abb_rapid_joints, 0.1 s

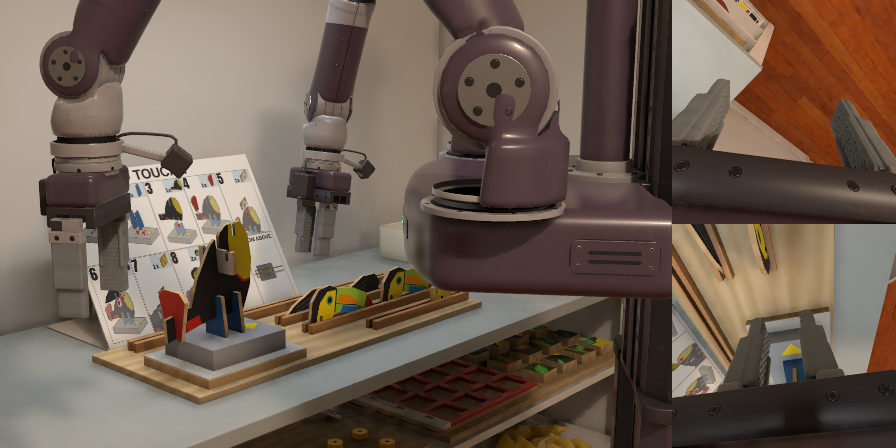R joints 46 25 42 92 22 25 -121, 333 -415 940, 9 13 -99, -82 57 0, 30. L joints -2 26 22 98 0 34 2, 451 174 1018, 0 0 -100, 0 100 0, 94. Torso joints 801. Base. Camera 73 1065 1267, 15 -97 -19, -99 -15 0
T_ROB_R: MoveAbsJ [45.5,24.8,41.5,92.0,22.5,25.0,-121.4], vmax, fine, tool0;
T_ROB_R: g_MoveTo 29.8;
T_ROB_L: MoveAbsJ [-2.2,26.2,21.6,98.4,-0.2,33.8,2.3], vmax, fine, tool0;
T_ROB_L: g_MoveTo 94.0;
Set_torso [800.8];
Set_base [0.0,0.0,0.0];

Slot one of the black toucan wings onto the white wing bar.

T_ROB_R: MoveAbsJ [52.6,32.8,41.0,82.9,24.5,28.7,-129.9], vmax, fine, tool0;
T_ROB_L: MoveAbsJ [-2.2,26.3,21.6,98.3,-0.3,33.8,2.4], vmax, fine, tool0;
Set_base [0.1,0.1,0.0];
